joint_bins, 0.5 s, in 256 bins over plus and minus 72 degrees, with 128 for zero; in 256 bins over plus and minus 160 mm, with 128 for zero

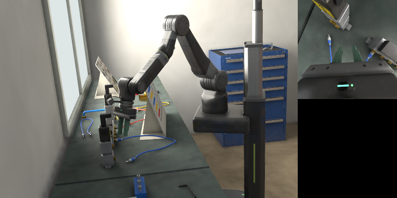R joints -60 47 76 1 40 -1, 427 504 107, 13 25 -96, 87 -50 -1, 30. Torso joints 504. Base. Camera -164 1883 678, 30 -92 -27, -95 -29 -8

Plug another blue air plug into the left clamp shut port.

114 135 126 119 121 149 69 128 128 128 128
